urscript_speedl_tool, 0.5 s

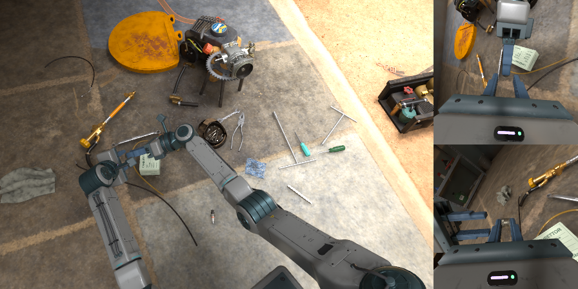R -237 1032 595, -92 35 -15, 14 68 72, 18. L -252 1000 558, 15 68 72, 36 64 -68, 33. Camera 1167, 5 85 53, 100 -6 0

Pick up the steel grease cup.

speedl(in_tool([0.000, 0.000, 0.000, 0.00, 0.00, 0.00]), a=5) # right
rq_move(229) # right
speedl(in_tool([-0.003, 0.002, 0.047, 0.01, -0.02, 0.00]), a=5) # left
rq_move(178) # left
